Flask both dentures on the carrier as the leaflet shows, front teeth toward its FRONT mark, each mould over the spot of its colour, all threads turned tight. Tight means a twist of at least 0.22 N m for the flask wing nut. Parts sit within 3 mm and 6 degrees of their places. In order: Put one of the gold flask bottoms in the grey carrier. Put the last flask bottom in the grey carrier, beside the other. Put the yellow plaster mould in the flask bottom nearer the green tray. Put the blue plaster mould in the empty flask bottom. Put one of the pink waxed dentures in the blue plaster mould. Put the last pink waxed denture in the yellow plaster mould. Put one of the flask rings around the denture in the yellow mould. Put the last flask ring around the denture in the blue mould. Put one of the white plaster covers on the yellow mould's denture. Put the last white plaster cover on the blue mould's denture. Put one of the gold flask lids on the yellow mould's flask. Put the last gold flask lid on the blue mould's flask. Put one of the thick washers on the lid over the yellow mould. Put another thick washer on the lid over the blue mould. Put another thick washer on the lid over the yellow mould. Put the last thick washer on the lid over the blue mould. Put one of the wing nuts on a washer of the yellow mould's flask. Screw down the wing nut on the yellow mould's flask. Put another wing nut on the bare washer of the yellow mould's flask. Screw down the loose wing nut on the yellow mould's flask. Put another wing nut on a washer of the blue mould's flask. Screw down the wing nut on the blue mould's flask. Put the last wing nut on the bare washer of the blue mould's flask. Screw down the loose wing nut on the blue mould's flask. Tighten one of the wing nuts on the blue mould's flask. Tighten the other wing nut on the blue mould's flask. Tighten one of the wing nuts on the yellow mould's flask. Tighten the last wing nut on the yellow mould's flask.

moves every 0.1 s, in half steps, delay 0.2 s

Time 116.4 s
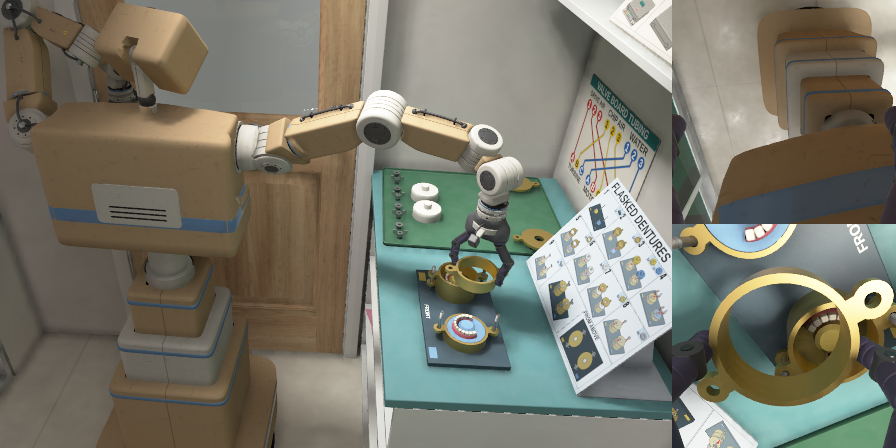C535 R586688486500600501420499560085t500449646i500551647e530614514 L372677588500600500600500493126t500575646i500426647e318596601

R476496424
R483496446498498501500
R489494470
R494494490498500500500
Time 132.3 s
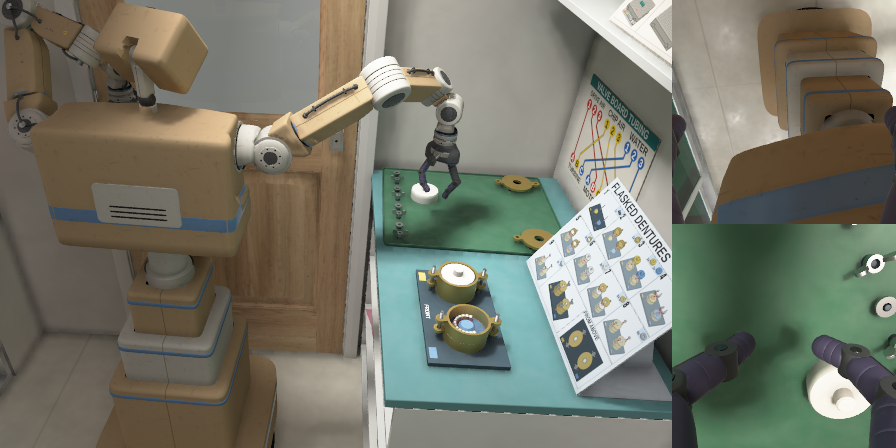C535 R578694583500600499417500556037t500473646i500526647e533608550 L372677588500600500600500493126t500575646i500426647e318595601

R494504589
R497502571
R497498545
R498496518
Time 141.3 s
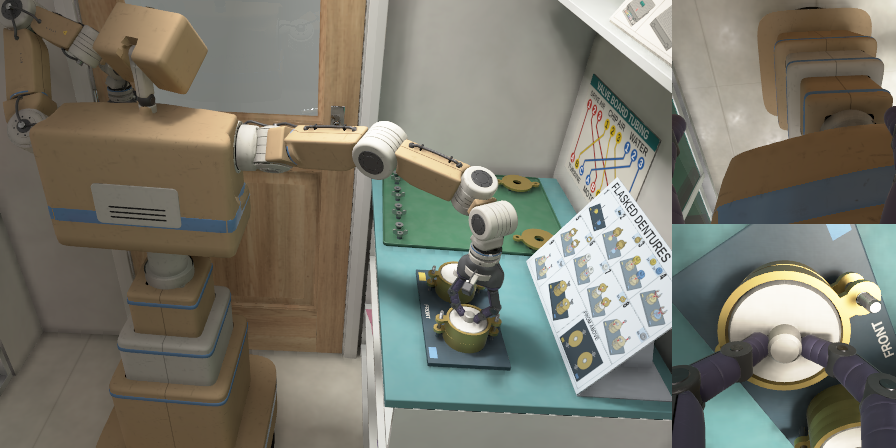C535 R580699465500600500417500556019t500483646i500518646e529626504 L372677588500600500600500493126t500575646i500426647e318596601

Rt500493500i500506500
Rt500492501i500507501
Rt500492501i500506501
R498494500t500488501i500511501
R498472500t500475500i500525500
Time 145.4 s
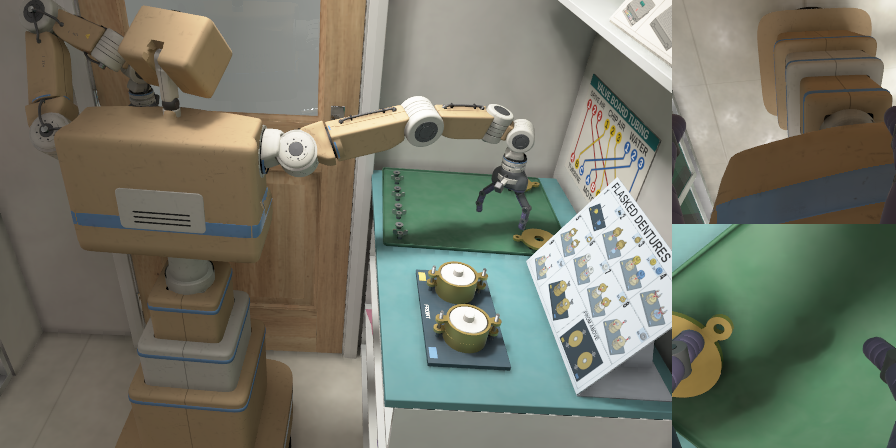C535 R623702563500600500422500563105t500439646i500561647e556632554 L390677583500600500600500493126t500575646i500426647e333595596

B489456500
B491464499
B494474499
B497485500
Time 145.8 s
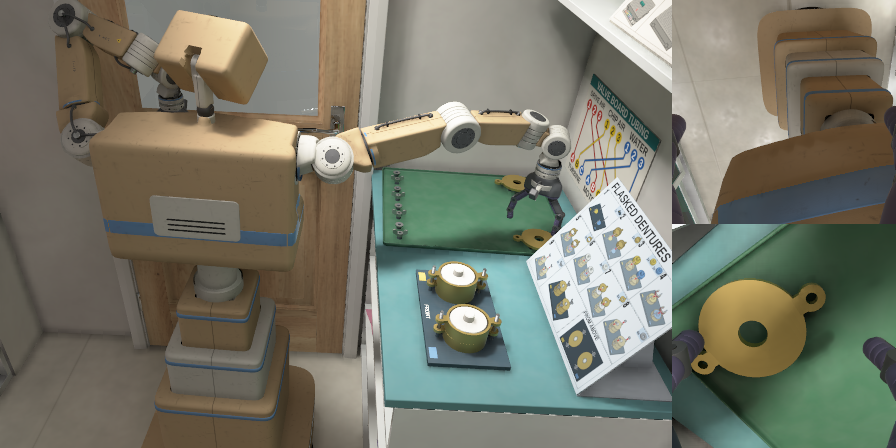C535 R644703557500600500422500563105t500439646i500561647e578632547 L410677577500600500600500493126t500575646i500426647e354596589

hold
hold
hold
hold
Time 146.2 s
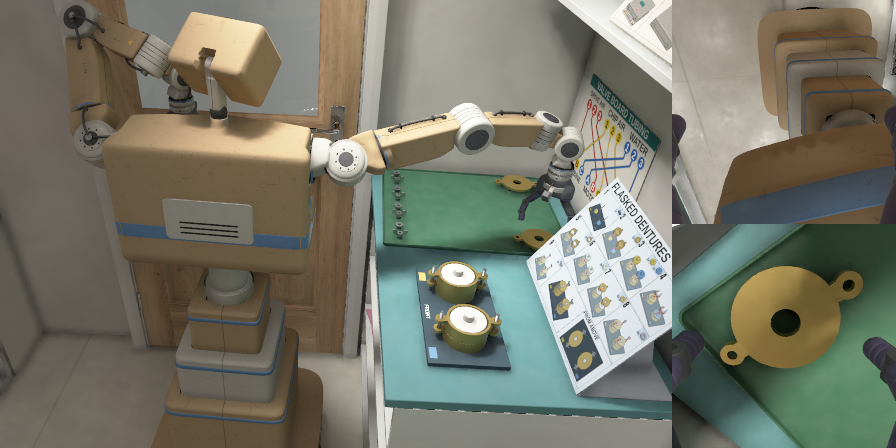C535 R647702556500600500422500563105t500439646i500561647e582631546 L413677576500600500600500493126t500575646i500426647e358596588

hold
hold
hold
hold
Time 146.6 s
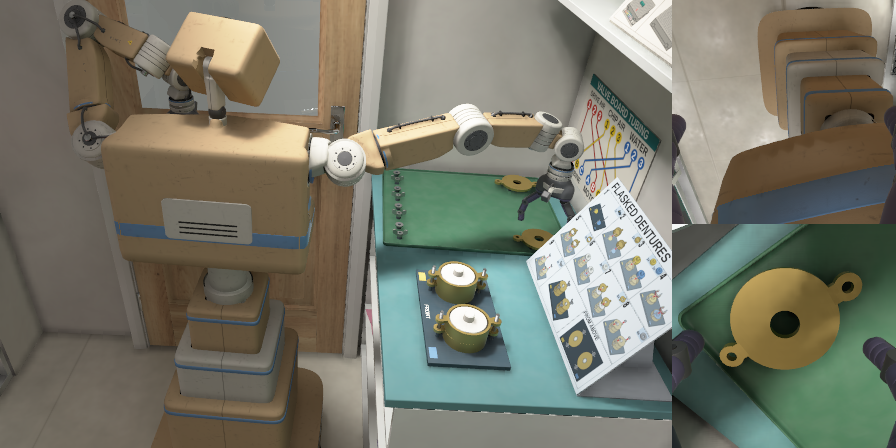C535 R647703556500600500422500563105t500439646i500561647e582632546 L413677576500600500600500493126t500575646i500426647e359595588

hold
hold
R498516500
R500534502
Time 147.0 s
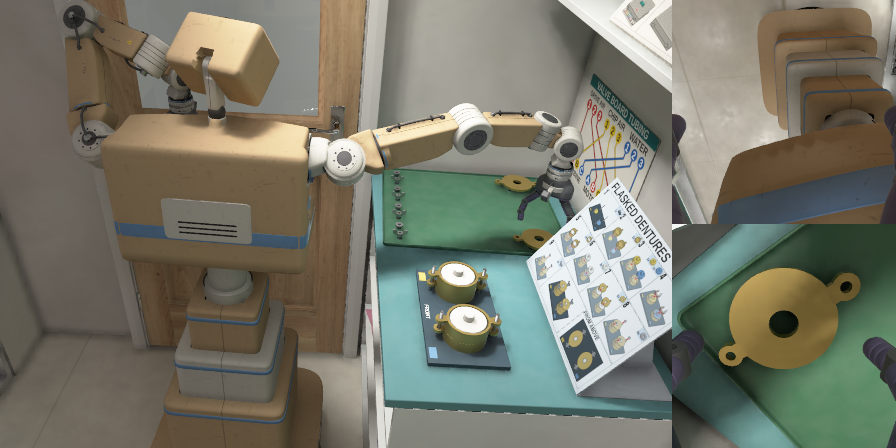C535 R647702556500600500422500563105t500439646i500561647e582632546 L413677576500600500600500493126t500575646i500426647e358595588

R498540501
R496538499
R497528497
R497518497
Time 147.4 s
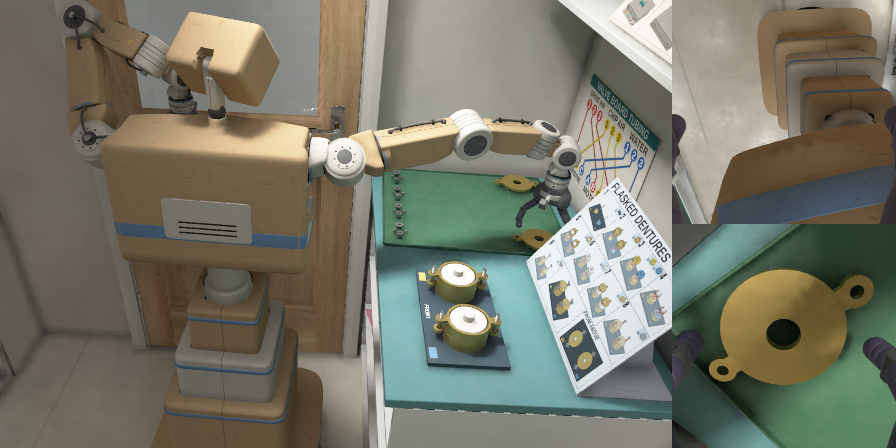C535 R647710557500600500422500563105t500439646i500561647e583635546 L413677576500600500600500493126t500575646i500426647e358595588

R496506499
hold
hold
Rt500507500i500495500
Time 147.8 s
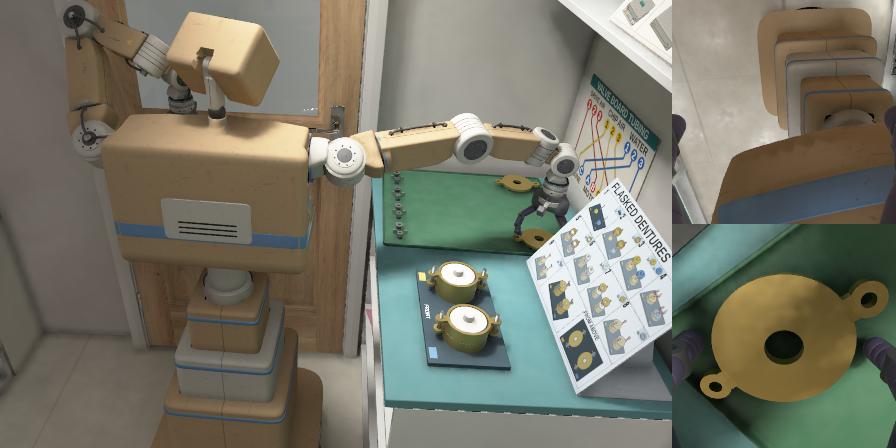C535 R647714557500600500422500563105t500439646i500561647e583638546 L413677576500600500600500493126t500575646i500426647e358595588

Rt500513500i500488500
Rt500511500
Rt500499500i500498500
Rt500503501i500492501
Rt500511501i500481501
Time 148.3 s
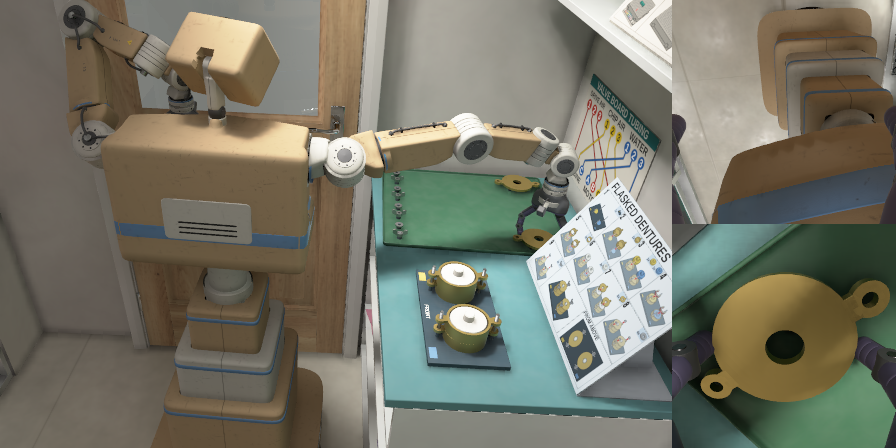C535 R647714557500600500422500563087t500448646i500552647e583638546 L413677576500600500600500493126t500575646i500426647e358595588

R497494497t500519499i500472498
R497488497
R497480497t500520498i500472496
R496468499
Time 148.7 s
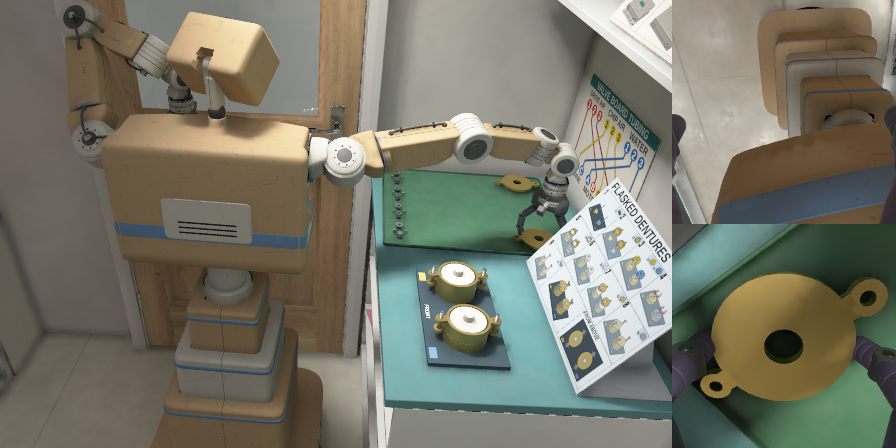C535 R647714557500600500422500563084t500449647i500550647e583638546 L413677576500600500600500493126t500575646i500426647e358595588

R494462499
R495458497i500472497
R495460497
R495472497
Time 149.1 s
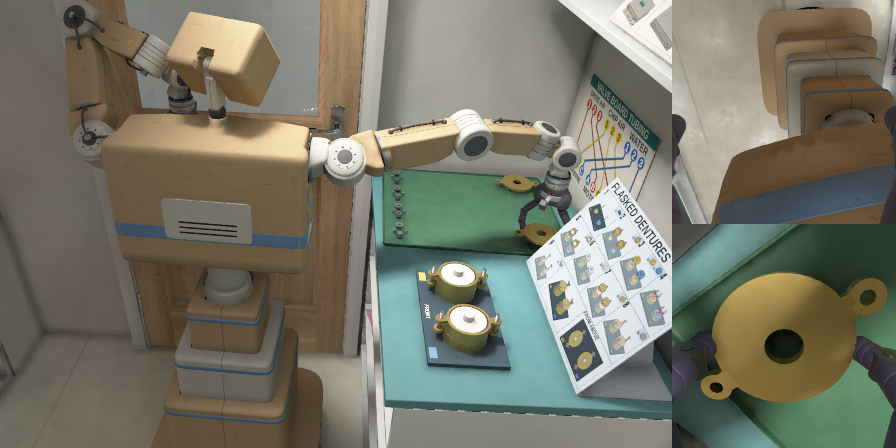C535 R647708557500600500422500563084t500449646i500550647e583635546 L413677576500600500600500493126t500575646i500426647e358596588

hold
hold
hold
hold
hold
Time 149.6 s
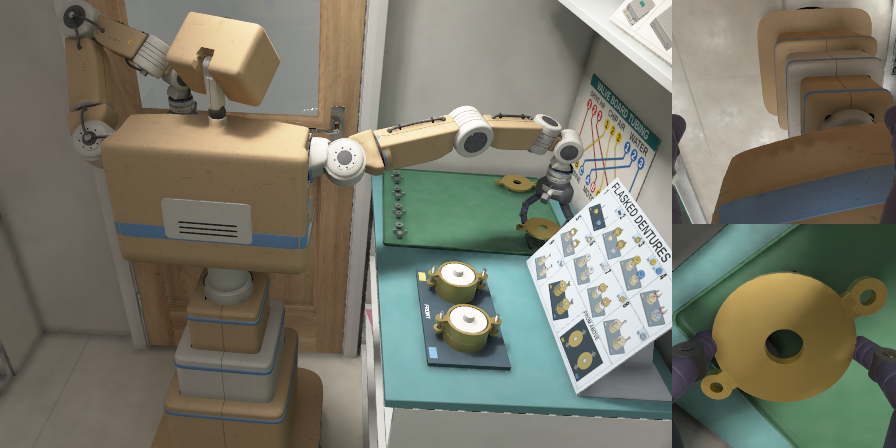C535 R647705557500600500422500563084t500449646i500550647e582633546 L413677576500600500600500493126t500575646i500426647e358596588

R493494496
hold
hold
hold
B500504500
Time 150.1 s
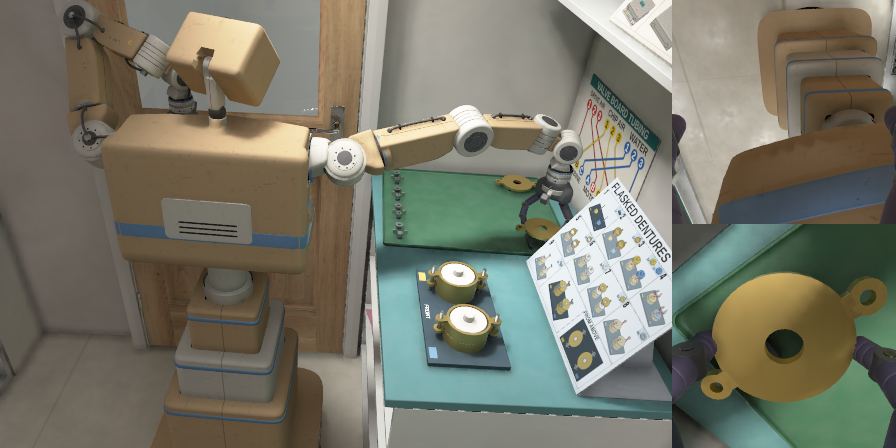C535 R647705557500600500422500562084t500449646i500550647e582633546 L413677576500600500600500493126t500575646i500426647e358596588

B500515500
B500530501
B500543502
B500552502
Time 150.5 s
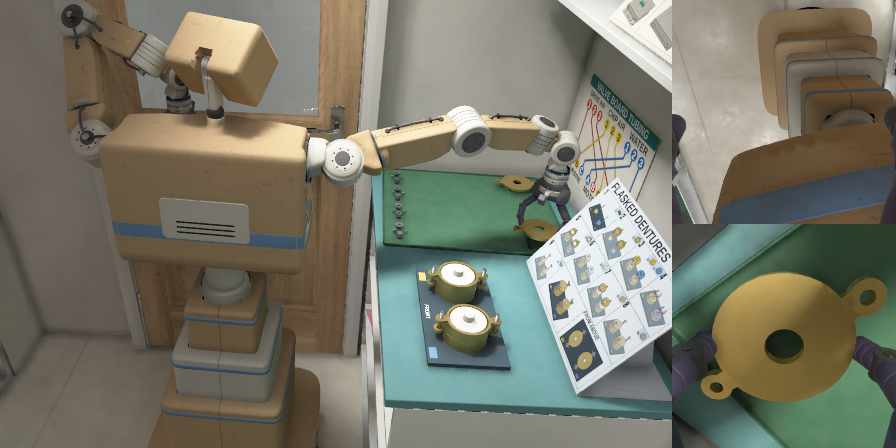C535 R644706557499600500422500563084t500449646i500550647e580633546 L410676576499600500600501493126t500575646i500426647e355596588

B500559502
B501556502
B501550502
B500540501
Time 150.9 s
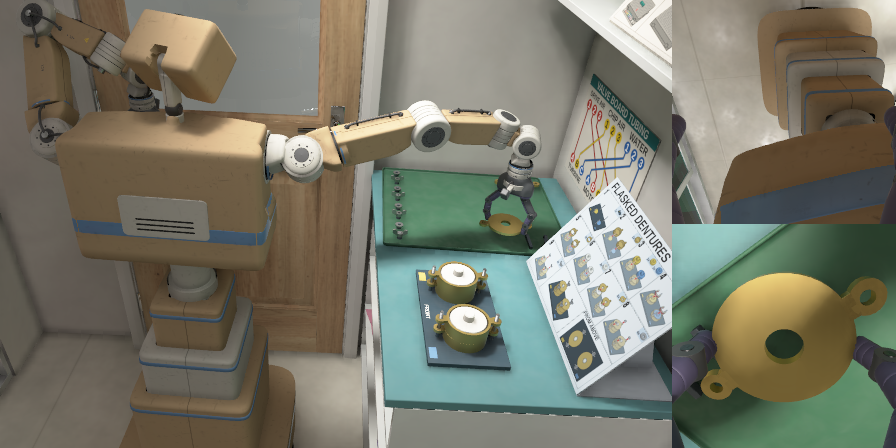C535 R620704560500600500422500562084t500449646i500550647e559632548 L386677577500600500600500494126t500575646i500426647e334596589

B500525501
hold
hold
hold
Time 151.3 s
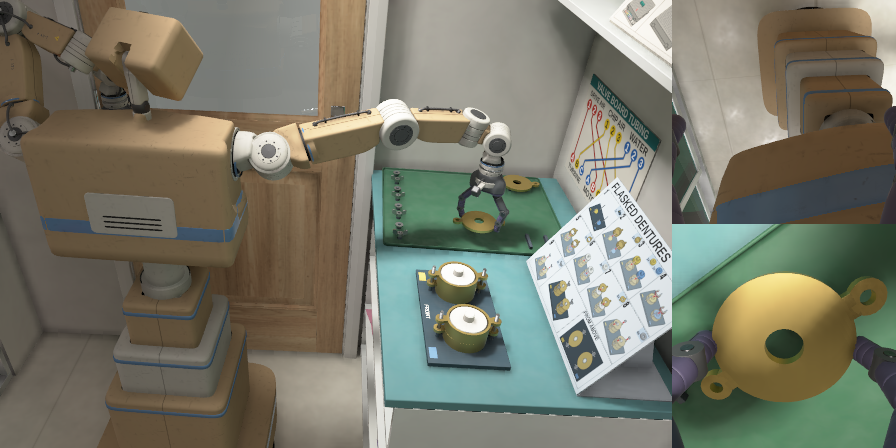C535 R606704561500600500421500562084t500449646i500550647e542633550 L372677578500600500600500494126t500575646i500426647e319595590

hold
hold
hold
hold
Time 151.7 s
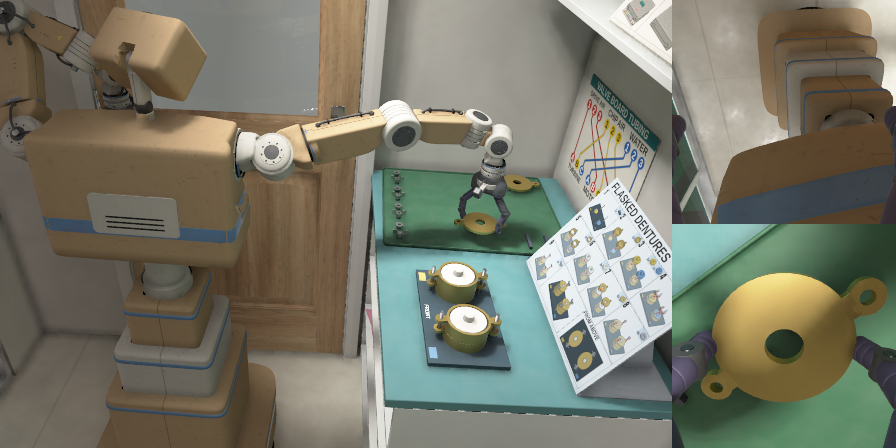C535 R607705561500600500421500562084t500449646i500550647e542633550 L373677578500600500600500494126t500575646i500426647e318595590

hold
R487482476
R477470453
R466458432
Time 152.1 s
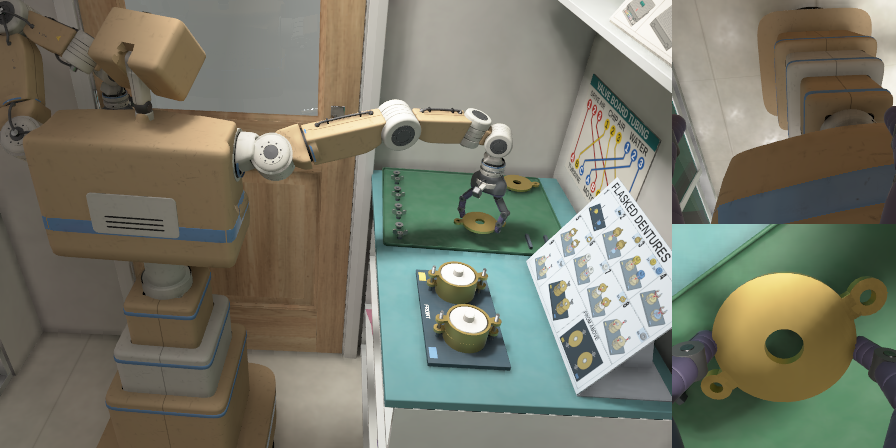C535 R607705561500600500421500562084t500449646i500550647e542633550 L373677578500600500600500494126t500575646i500426647e318596590

R460452420
R456450411498498501500
R457450407
R456454404
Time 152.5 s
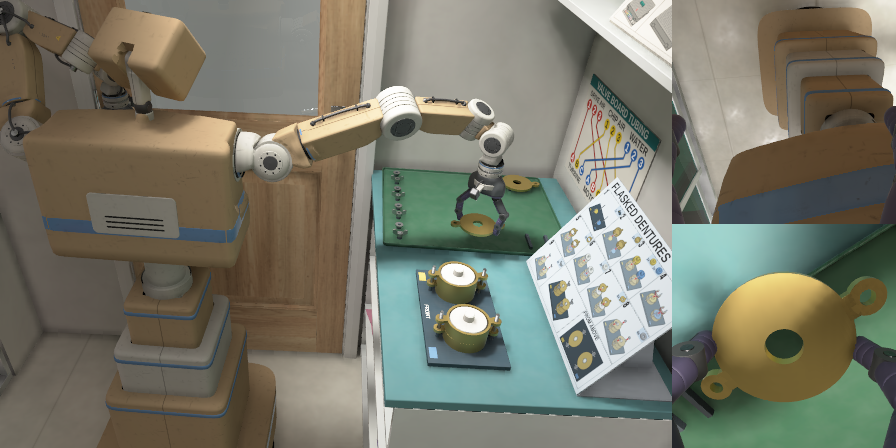C535 R600696545500600501421500561084t500449646i500550647e539618536 L372677578500600500600500494126t500575646i500426647e318596590

R454462402
R454472402
R455480400
R456488402
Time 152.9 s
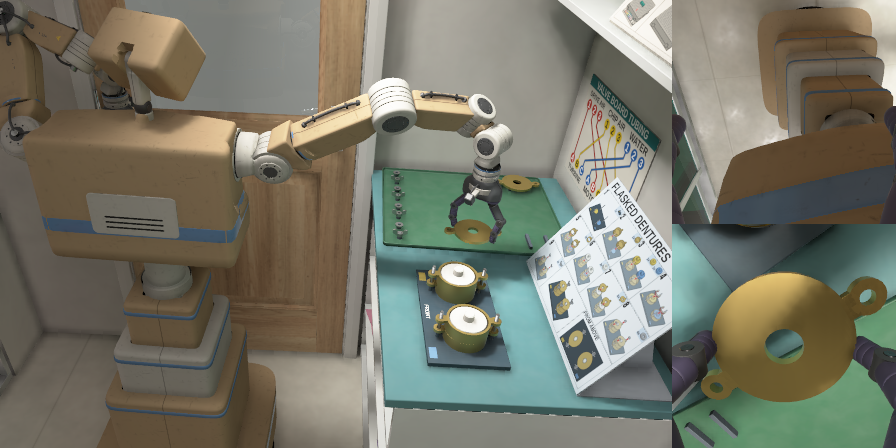C535 R591689525500600500421500561084t500449646i500550647e533609520 L372677578500600500600500494126t500575646i500426647e318596590

R457492407
R466494423498500501500
R473494444
R485494469
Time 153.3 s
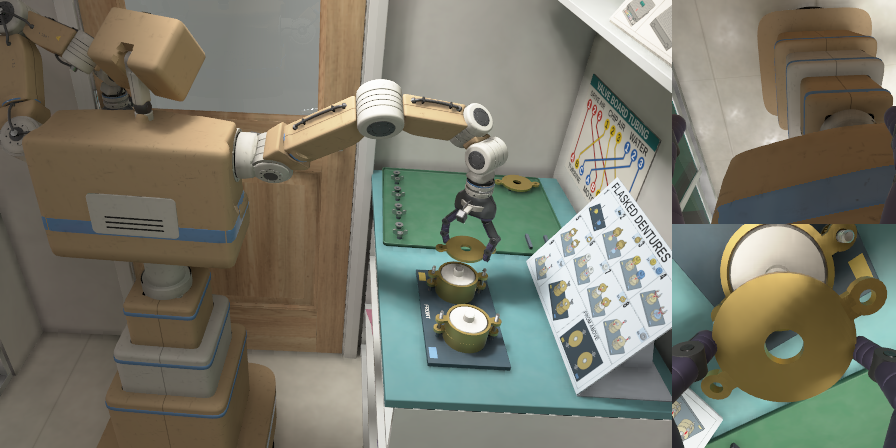C535 R584688508500600500421500561084t500449646i500550647e527606509 L372677578500600500600500494126t500575646i500426647e318596590

hold
hold
hold
hold
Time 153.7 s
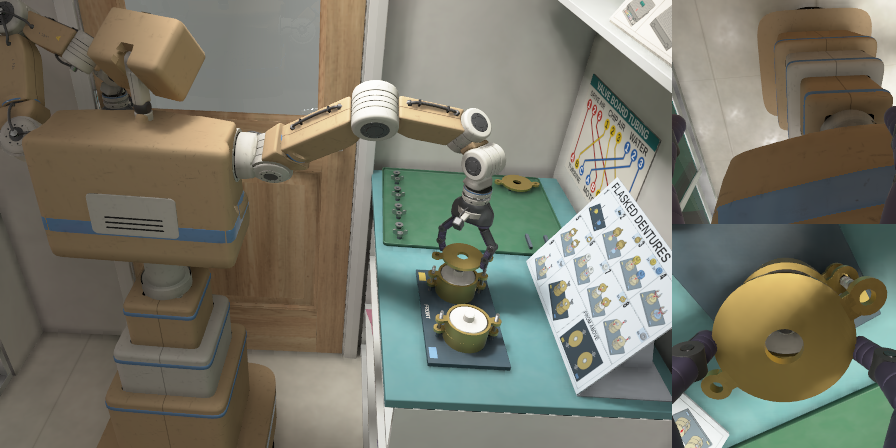C535 R582688502499600499421500561084t500449646i500550647e525606505 L373677578500600500600500494126t500575646i500426647e318596590

R497494497
R497504497
R496520499
R496530499
R496528499
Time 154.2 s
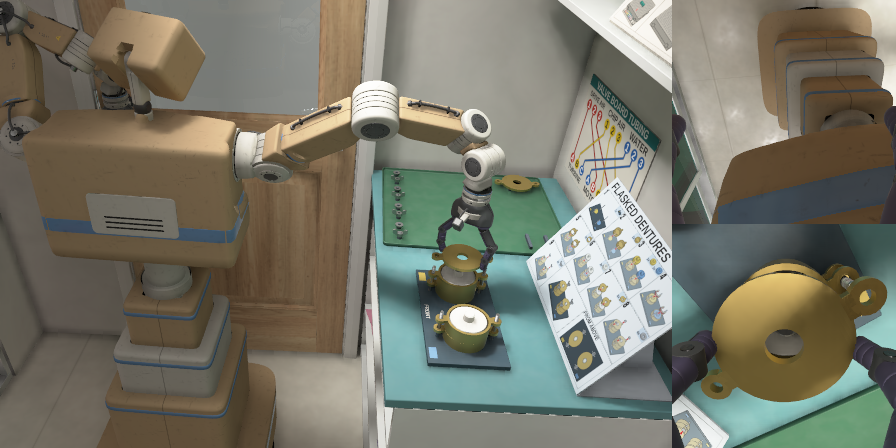C535 R582689502499600499421500561084t500449646i500550647e525606505 L372677578500600500600500494126t500575646i500426647e318596590

R496522499
R496520499
R496518499500502500500
R499516498
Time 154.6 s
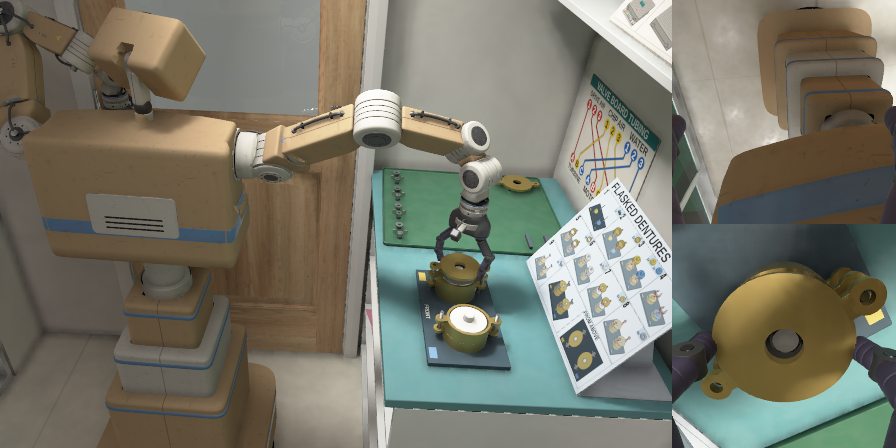C535 R581697502499600499421500561084t500449646i500550647e526610502 L372677578500600500600500494126t500575646i500426647e318596590

R499512498500500500500
hold
hold
hold
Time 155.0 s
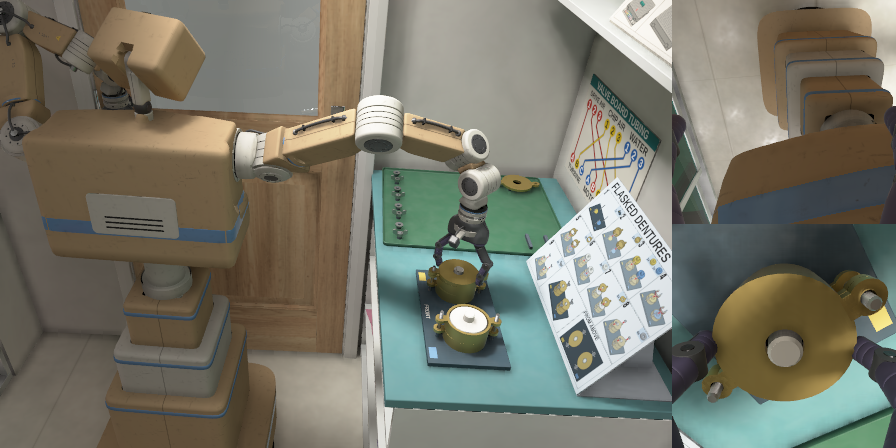C535 R581700502499600499421500562084t500450646i500550647e527611502 L372677578500600500600500494126t500575646i500426647e318596590

R498500500t500514500i500479499
Rt500505500i500493500
Rt500499500i500501500
R497500497t500497500i500503500
Rt500495500i500505500
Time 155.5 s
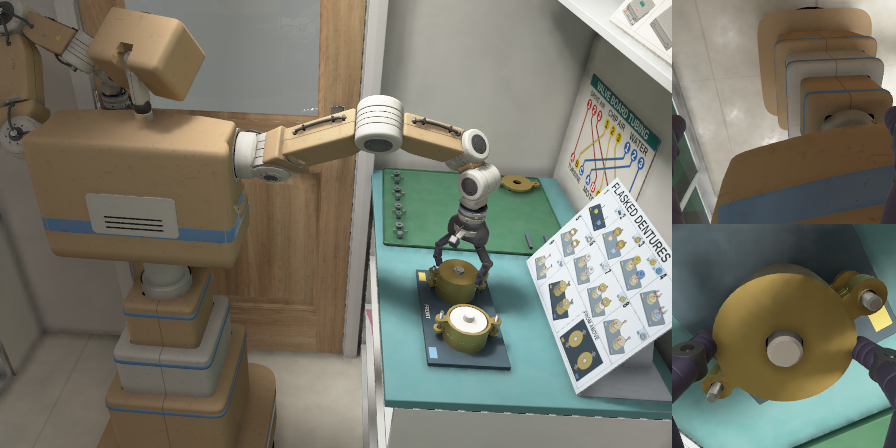C535 R581700502499600499421500562085t500449646i500550647e527611502 L372677578500600500600500494126t500575646i500426647e318596590

Rt500491500i500509500
Ri500508500
R498496500t500496500i500504500
hold
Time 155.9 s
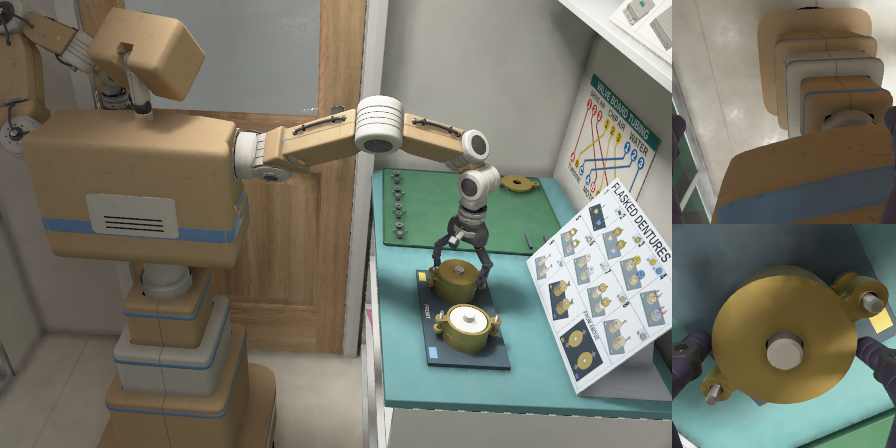C535 R581700502499600499421500562096t500443646i500556647e527612502 L373677578500600500600500494126t500575646i500426647e318596590

Rt500501500i500499500
R499494498t500499500i500500499
R498472500t500499500
R499450506i500501500
R499448537
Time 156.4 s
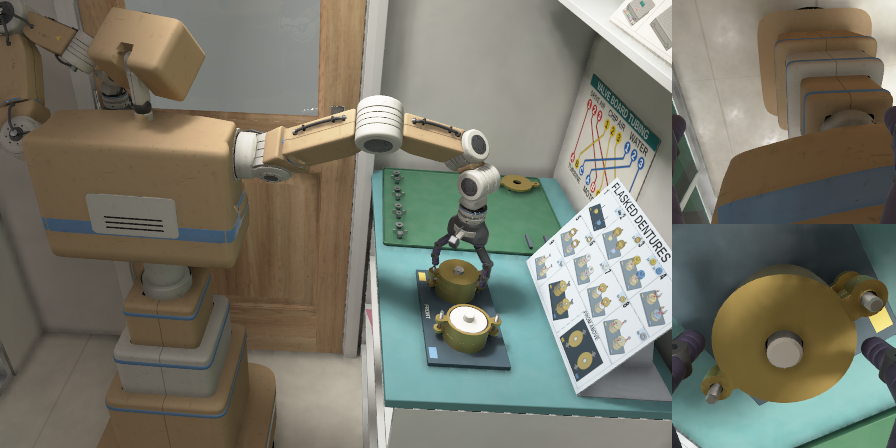C535 R581700502499600499421500562104t500439646i500560647e527611502 L372677578500600500600500494126t500575646i500426647e318596590

R501460568
R504478592
R504492600
R503500604
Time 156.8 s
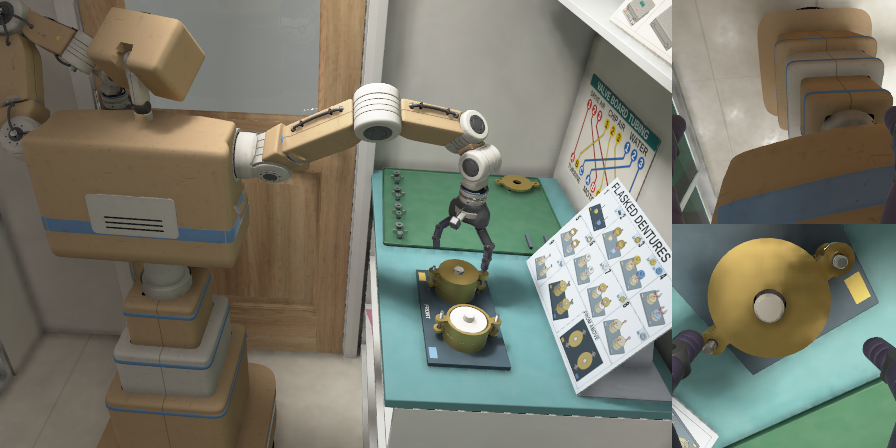C535 R582690512499600499421500562106t500439646i500561647e527606509 L372677578500600500600500494126t500575646i500426647e318596590

R503502604
R505506604502502499500
R505510604
R504514600
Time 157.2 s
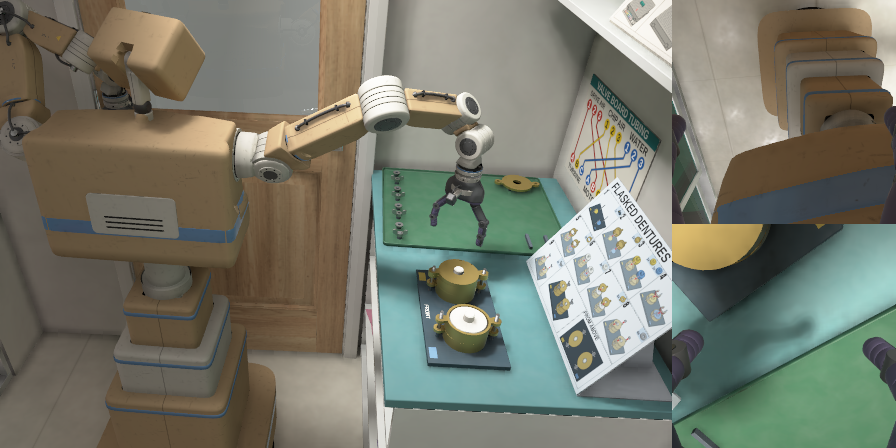C535 R583691531499600498421500562106t500439646i500561647e530607516 L372677578500600500600500494126t500575646i500426647e318595590

R503518602
R503518602
R505516602
R506516600
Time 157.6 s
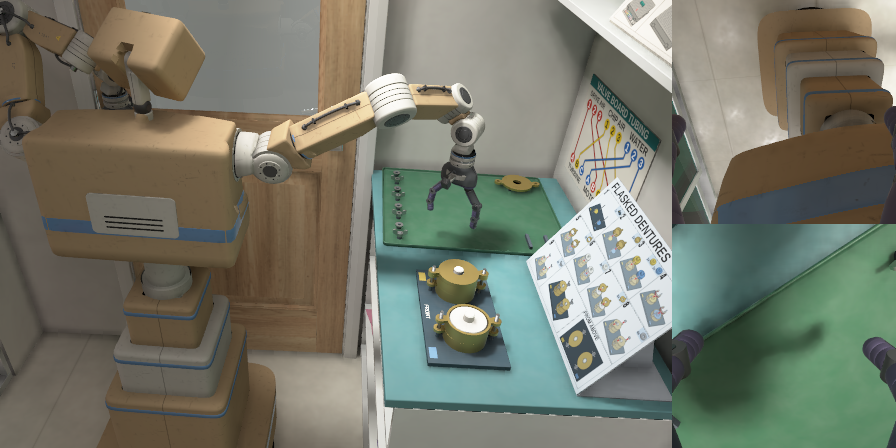C535 R584694554499600499422500562106t500439646i500561647e535610529 L372677578500600500600500494126t500575646i500426647e318595590

R504518598
R505516596504500499500
R504514592
R502510573
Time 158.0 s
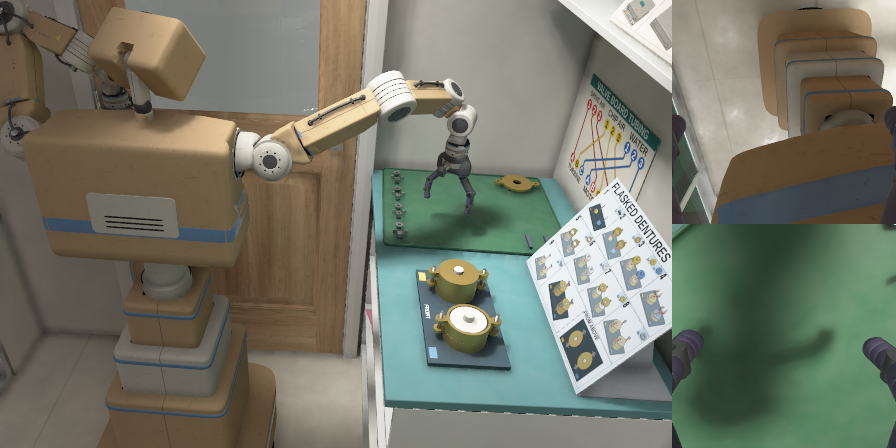C535 R585699575499600498422500562106t500438646i500561647e536616548 L372677578500600500600500494126t500575646i500426647e318595590

R501508554502500499500
R501500529
hold
hold
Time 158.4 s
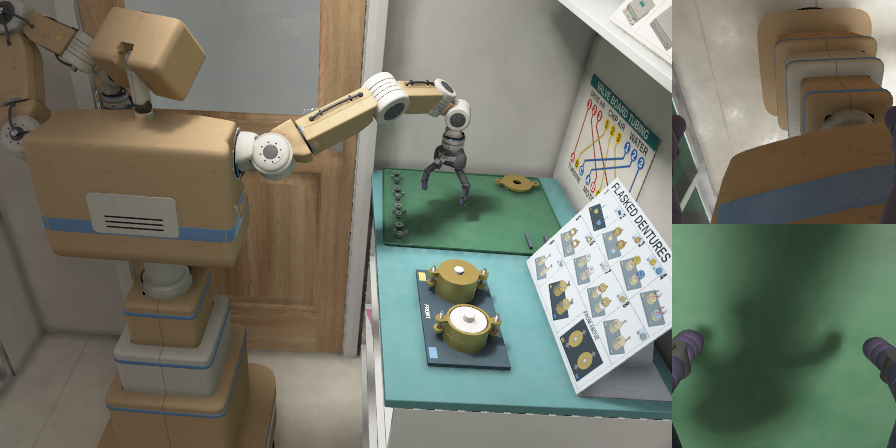C535 R586702592499600499422500563106t500439646i500561647e534622562 L372677578500600500600500494126t500575646i500426647e318595590

hold
hold
hold
R499496498
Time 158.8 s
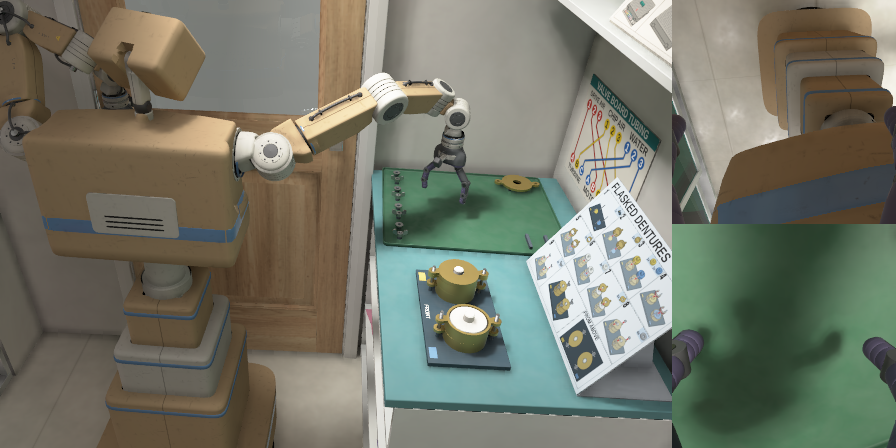C535 R586702593500600500422500563106t500439646i500561647e534623563 L372677578500600500600500494126t500575646i500426647e318595590

hold
hold
hold
B501498500
B506491500
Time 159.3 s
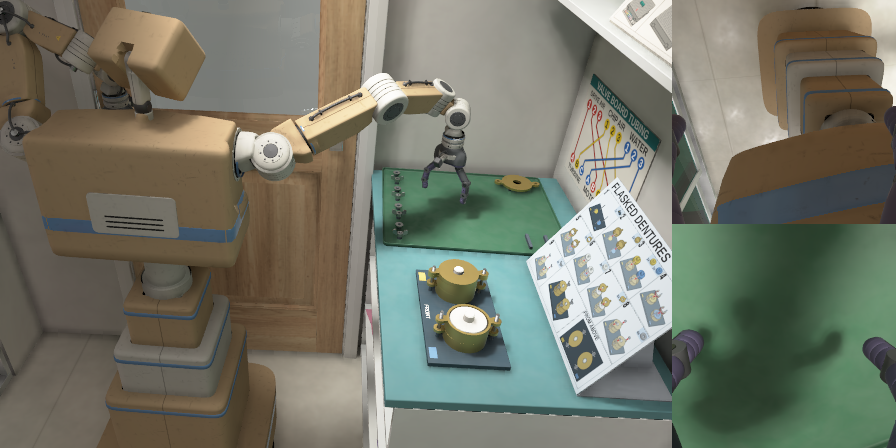C535 R587702593500600500422500563106t500439646i500561647e534623563 L372677578500600500600500494126t500575646i500426647e318595590

R498498500 B513482500
B519472500
B524463499
B529455499
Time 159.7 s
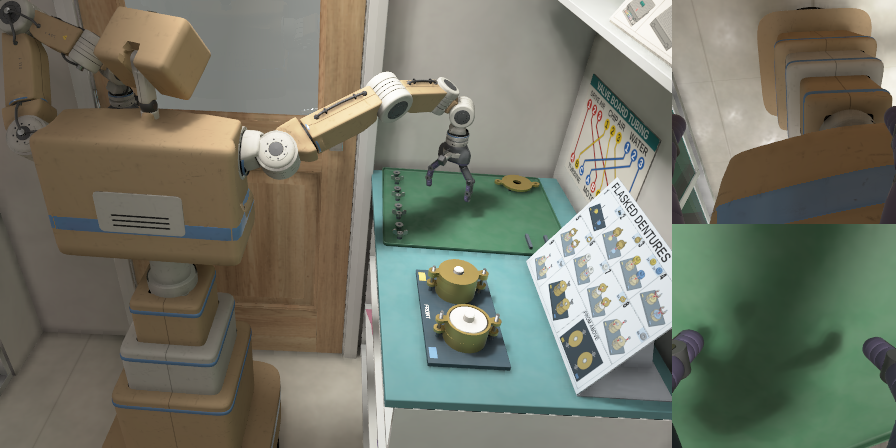C535 R593702598500600500422500563106t500439646i500561647e541624568 L379677583500600500600500494126t500575646i500426647e325595594

B534449499
B536445499
B537444499
B537444499
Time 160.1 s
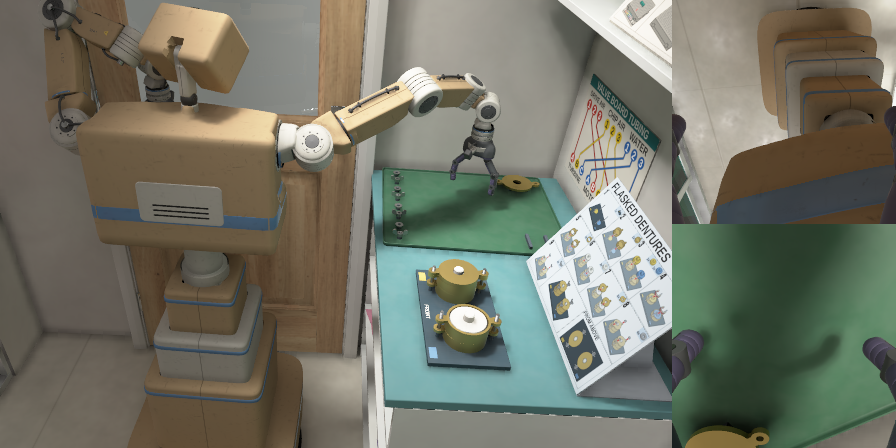C535 R612702608500600500422500563106t500439646i500561647e557623577 L398677593500600500600500494126t500575646i500426647e341595603

L495498497 B535447499
B532450499
B529455499
B524464500
